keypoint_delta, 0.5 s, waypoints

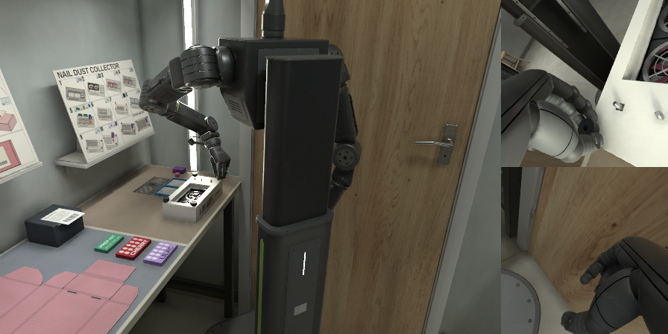R 215 875 1267, -13 97 -22, -7 22 97, 22, tips 12 15 104, 13 64 105, 5 37 62, -9 34 55, -18 33 49. L -116 564 1349, 0 100 0, -61 0 79, 13, tips 14 -27 104, 20 -51 105, 5 -53 105, -9 -35 47, -18 -35 42. Base. Camera 1400, 1 36 93, 100 -2 0

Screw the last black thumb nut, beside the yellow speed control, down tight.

R500500500t500500500i500500500m500499500r500500500l501500499 L501499501486500489514500510t500502500i500498500m500498500r501501501l500500500 B500500500
